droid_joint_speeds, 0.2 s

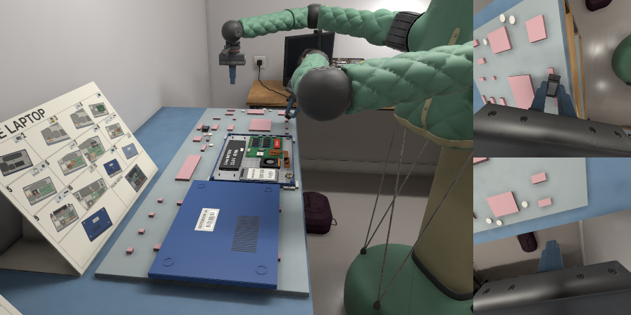R joints 108 77 -111 108 92 -86 -42, 684 -545 125, 0 0 -100, 95 -31 0, 0. L joints 84 6 -95 120 -121 83 164, 505 -260 57, 30 -24 -92, -68 62 -38, 21. Torso joints 648. Base. Camera 921 911 467, -15 -89 -44, -98 18 -1

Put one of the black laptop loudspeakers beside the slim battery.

[0.00, 0.00, 0.00, 0.00, 0.00, 0.00, 0.00, 1.00, 0.18, 0.12, 0.12, -0.07, 0.39, -0.03, -0.59, 1.00, -0.003, 0.000, 0.000, 0.00]
